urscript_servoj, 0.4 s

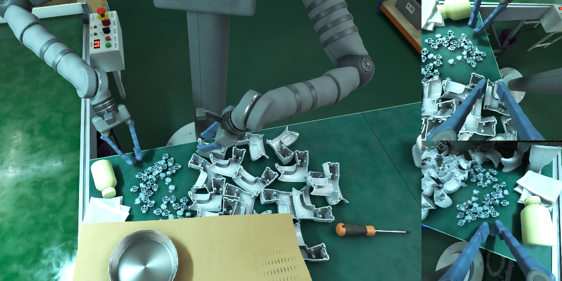R joints 57 57 -91 115 -148 42 16, 506 -150 36, 44 46 -78, 72 -69 0, 13. L joints 47 37 -59 104 -124 95 -68, 447 62 91, -17 -50 -85, -99 10 14, 26. Camera 980 166 872, -57 -9 -82, -16 99 0
servoj([0.9963, 0.9904, -1.5819, 2.0076, -2.5785, 0.7352, 0.2870]) # right
rq_move(228) # right
servoj([0.8240, 0.6539, -1.0340, 1.8111, -2.1702, 1.6579, -1.1809]) # left
rq_move(202) # left

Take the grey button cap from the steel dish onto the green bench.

servoj([0.9634, 0.9755, -1.5798, 1.9734, -2.5955, 0.7066, 0.2924]) # right
rq_move(233) # right
servoj([0.8235, 0.6548, -1.0334, 1.8120, -2.1702, 1.6575, -1.1805]) # left
